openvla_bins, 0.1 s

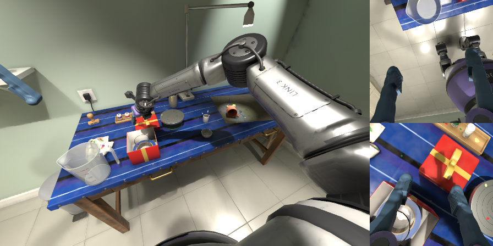R -221 -24 620, -39 36 85, 74 -43 52, 60. L -346 -35 220, 0 77 64, 92 -25 30, 100. Camera 521, 0 -77 -64

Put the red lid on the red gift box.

126 120 139 130 136 138 140 128 128 128 128 128 128 255
